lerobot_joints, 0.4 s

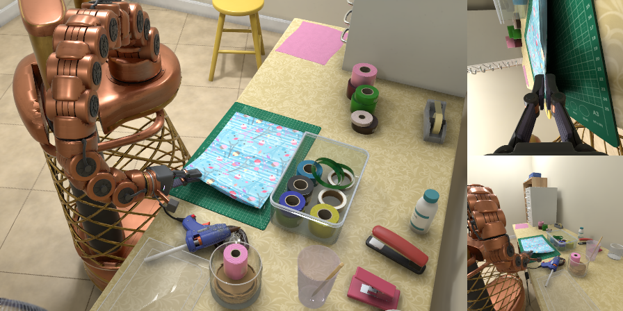R joints 117 22 0 24 -133 -28 -76, 101 -399 787, 92 19 -33, -32 -7 -94, 2. Torso joints 562. Camera -154 -1321 1770, 27 67 -69, 93 -37 0
{"j1.pos": 117.3, "j2.pos": 22.1, "j3.pos": 0.2, "j4.pos": 23.8, "j5.pos": -132.7, "j6.pos": -27.6, "j7.pos": -75.6, "grip.pos": 2, "t1.pos": 561.6}

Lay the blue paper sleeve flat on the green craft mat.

{"j1.pos": 117.4, "j2.pos": 22.5, "j3.pos": 0.5, "j4.pos": 23.7, "j5.pos": -132.6, "j6.pos": -27.6, "j7.pos": -76.0, "grip.pos": 0, "t1.pos": 561.7}
